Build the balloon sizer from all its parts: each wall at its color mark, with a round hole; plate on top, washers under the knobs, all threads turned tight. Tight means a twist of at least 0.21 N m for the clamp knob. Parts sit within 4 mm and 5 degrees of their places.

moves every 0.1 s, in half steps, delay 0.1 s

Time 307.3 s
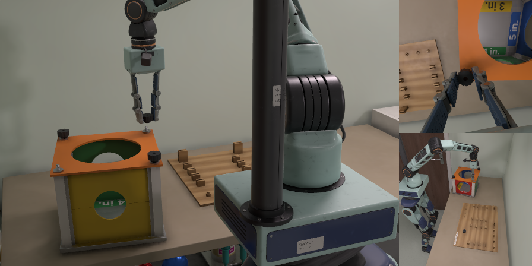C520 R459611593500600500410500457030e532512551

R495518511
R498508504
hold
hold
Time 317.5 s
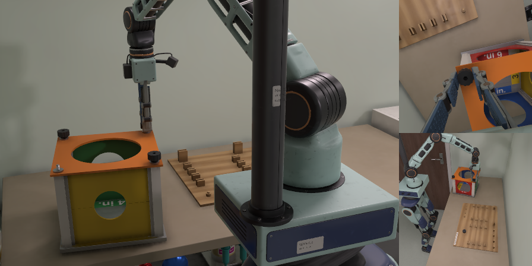C520 R459617596501600500512500401030e499509528

R496506494499618502500
R496506494499610502500
R496506494499568502500
R496506494497522501500
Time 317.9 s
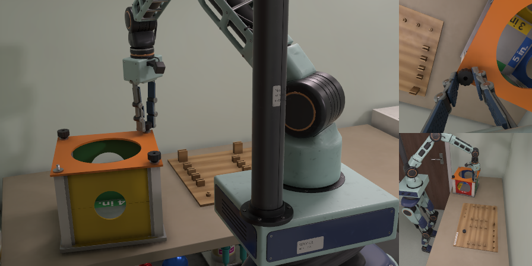C520 R459616596500600501432501427030e494510524

R496506494497504501500
hold
hold
R500500500500500500500
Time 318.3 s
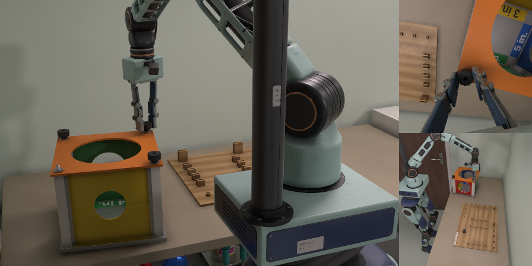C520 R459616596500600501424501435030e493510523

hold
hold
hold
R497502496497448501510
R496504494497398501500
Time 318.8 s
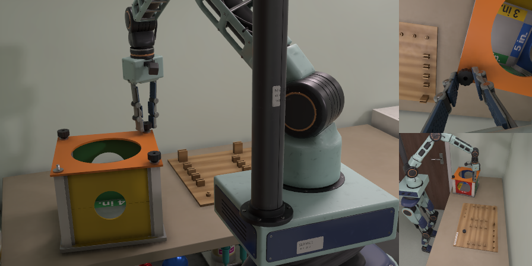C520 R459616596500600501424501435030e493510523

R497504496500382500500
R501502498503382499500
R502500501502382501500
R502500501500382500500
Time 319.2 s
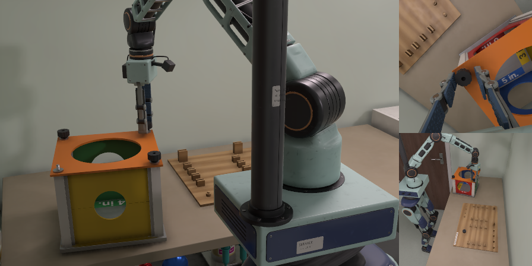C520 R458617595501600500495500400040e498509527

R502498501501384498500
R500498500501384498500
R500500500501382498500
R500500500501382498500
